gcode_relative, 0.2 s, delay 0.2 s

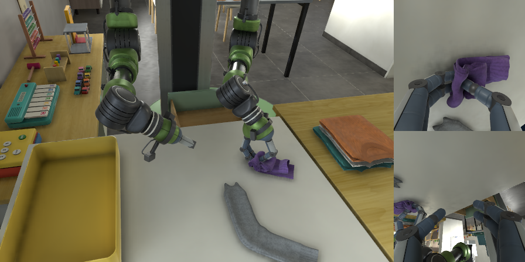R 538 -30 887, -54 34 -77, -53 -85 0, 51, tips 0 -34 146, 12 33 147, -12 33 147. L 533 219 801, 12 18 -98, 56 80 21, 4, tips 0 9 139, 12 -13 143, -12 -12 142. Base. Camera 1128 -34 1416, -76 7 -64, 5 100 4

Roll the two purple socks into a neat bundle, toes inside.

T1 G91 G1 X0.0 Y0.0 Z0.0 A0.0 B0.0 C0.0 S50.6
T2 G91 G1 X0.4 Y2.0 Z0.6 A0.7 B-0.1 C0.0 S0.0
